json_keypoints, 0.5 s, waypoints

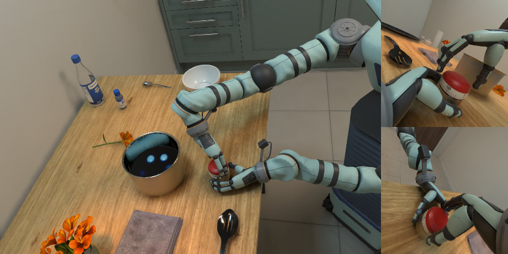R 730 -189 64, 0 1 -100, 11 99 1, 70, tips 13 -2 105, 18 81 105, 3 81 105. L 728 -184 18, 33 -90 -29, -94 -34 0, 65, tips 13 0 105, 18 -77 105, 4 -77 105. Camera 1008 395 874, -26 -67 -70, -83 53 -19
{"right": {"points": [730.1, -189.9, 184.3, 725.2, -234.0, 64.1, 734.9, -144.5, 64.6], "thumb": [12.8, -2.0, 104.6], "index": [17.7, 80.8, 105.3], "middle": [3.4, 80.5, 105.2]}, "left": {"points": [688.7, -76.5, 52.6, 688.4, -198.9, 17.7, 768.3, -169.7, 18.0], "thumb": [13.0, 0.5, 104.9], "index": [17.6, -77.4, 105.4], "middle": [3.5, -76.9, 105.2]}}

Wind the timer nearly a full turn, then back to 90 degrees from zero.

{"right": {"points": [728.7, -189.7, 174.6, 726.1, -234.8, 54.6, 731.8, -144.7, 54.6], "thumb": [12.9, -2.5, 103.9], "index": [17.7, 81.0, 104.9], "middle": [3.4, 80.9, 105.2]}, "left": {"points": [688.5, -76.5, 53.1, 690.7, -197.9, 18.3, 764.6, -171.0, 18.1], "thumb": [12.9, -0.9, 104.9], "index": [17.6, -70.0, 105.4], "middle": [3.5, -73.7, 105.3]}}
